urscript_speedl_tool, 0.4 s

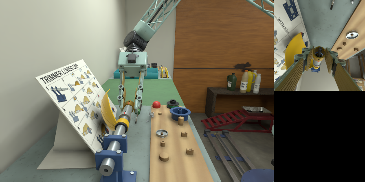R -30 231 603, -6 65 -76, 100 0 -9, 37. Base. Camera 347, 0 28 96, 100 1 0

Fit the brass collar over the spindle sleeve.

speedl(in_tool([-0.044, -0.001, 0.054, 0.00, 0.00, 0.00]), a=5)
rq_move(218)
set_base([0.000, 0.000, 0.000])
